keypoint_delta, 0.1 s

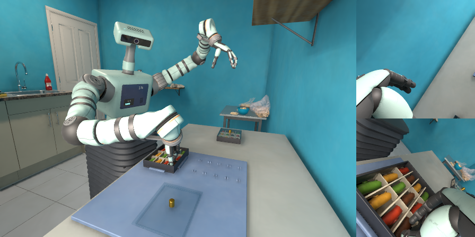R -13 290 555, 1 100 5, 26 -5 96, 6, tips 13 27 104, 13 53 105, 5 37 62. L 209 -49 847, 0 100 0, -82 0 57, 81, tips 13 10 103, 18 -89 104, 3 -90 105. Camera 329, 0 24 97, 100 -2 0

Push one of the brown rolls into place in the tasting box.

R499501498499500495502499503t500499500i500500500m500500499 L500500500500500500500500500
